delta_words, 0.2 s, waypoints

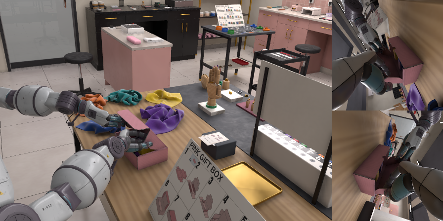R -57 679 1082, 83 34 45, -46 -5 89, 0, tips 21 49 152, 29 65 154, 6 69 154. L -184 665 1253, 78 33 54, -58 5 81, 24, tips 21 -36 153, 30 -81 155, 6 -80 155. Base. Camera 794, 1 44 90, 100 -3 0

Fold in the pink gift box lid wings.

R right 1 down 2 near 1 tipaway 0t508532485i500479490m501488494 L left 29 up 13 near 19 tipaway 0 open 1t500500500i500501500m500499500 B500500500
